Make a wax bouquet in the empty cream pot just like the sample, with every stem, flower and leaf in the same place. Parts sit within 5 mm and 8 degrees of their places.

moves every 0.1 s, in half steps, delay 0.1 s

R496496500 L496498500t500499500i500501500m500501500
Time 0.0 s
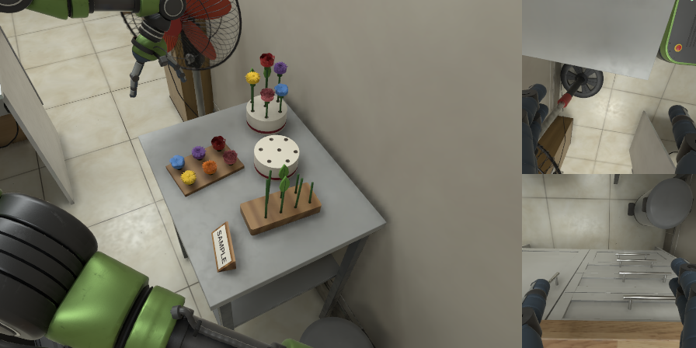C551 R509667253500600500584500555126t500425646i512574647m488574647e446579284 L430666466500600500416500445126t500575645i512426647m488426647e376580431

R499494507501502497500 L508492493500498496500t500491500i500509500m500509500
R506490515501504493500 L526486485496496489500t500488500i500512500m500512500
R512486530501508486500 L551474472493494479500t500489500i500511500m500511500
R518478545502510478500 L572460457491490471500t500489500i500511500m500511500
R521470559501514472500 L585448446489488463500t500489500i500511500m500511500
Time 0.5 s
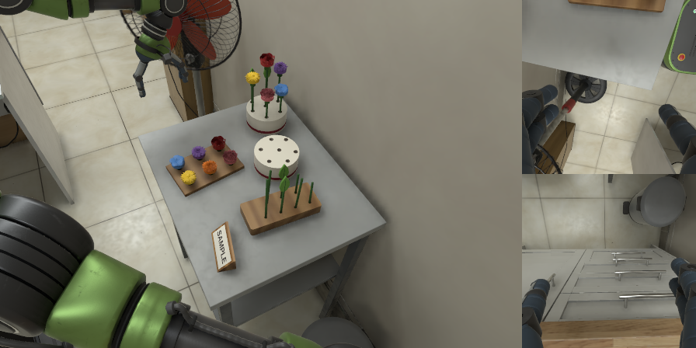C551 R511665256505600500585496552126t500425646i512574647m488574647e444581285 L436664463507600498418505443107t500563646i512439647m488439647e376580430

R519464567503514469500 L589438437485486460500t500489500i500511500m500511500
R513458573504514466500 L585430435482486460500t500489500i500511500m500511500
R503454576505514468500 L581426432480486461500t500489500i500511500m500511500
R495450578507514467500 L576420430479486462500t500489500i500511500m500511500
R489446579507514467500 L570418429477486462500t500489500i500511500m500511500
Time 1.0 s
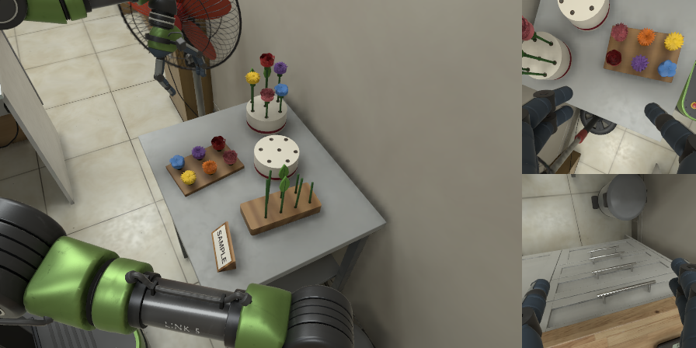C551 R515658270528596501587475543126t500425646i512574647m488574647e431592293 L455650449535593489428520434074t500546646i512455647m488455647e373585425

R480444580508512466500 L566412429476488461500t500489500i500512500m500512500
R474440576508512466500 L558410427474488462500t500488500i500512500m500512500
R466436574509510467500 L552406425472488463500t500488500i500512500m500512500
R460432572509510467500 L546404426472490465500t500487500i500513500m500513500
R455430568511510466500 L542400427472490465500t500487500i500513500m500513500
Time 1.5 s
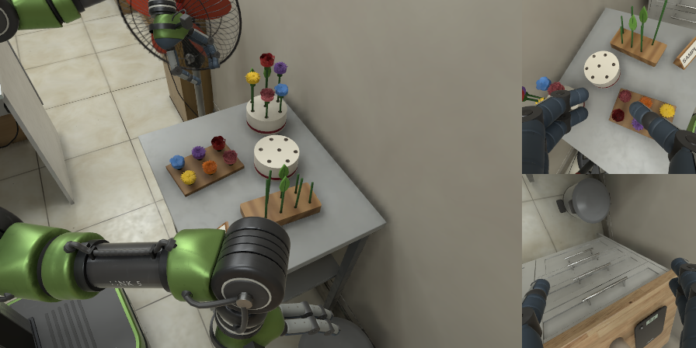C551 R511644288553585502580450532126t500425646i512574647m488574647e410602300 L471628432562575478442525422036t500527646i512474647m488474647e369590419

R452428566512510468500 L536398425470490466500t500495499i500504499m500504499
R449426560514510467500 L531398423470490466500t500486495i500511497m500511497
R446424555515510469500 L529396424468492467500t500496499i500503499m500503499
R443422550515510469500 L525394425469492469500t500488496i500510497m500510497
R442422548516510471500 L521392427467492470500t500503502i500500501m500500501
